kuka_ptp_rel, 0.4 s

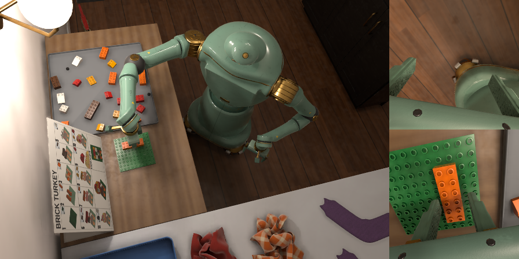R joints 120 32 -88 68 -127 120 36, 682 -240 847, 0 1 -100, -66 -75 -1, 41. L joints -13 38 -12 130 53 -101 62, 286 292 495, 1 0 -100, -1 -100 0, 110. Torso joints 105. Base. Camera 1068 141 2122, -41 -12 -90, -49 87 11

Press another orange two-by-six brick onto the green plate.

R: PTP_REL {A1 4.07, A2 15.86, A3 -1.26, A4 23.40, A5 3.19, A6 1.96, A7 -12.52}
R: GRIP(43.5)
L: PTP_REL {A1 0.05, A2 0.01, A3 0.00, A4 -0.06, A5 0.06, A6 0.01, A7 -0.03}
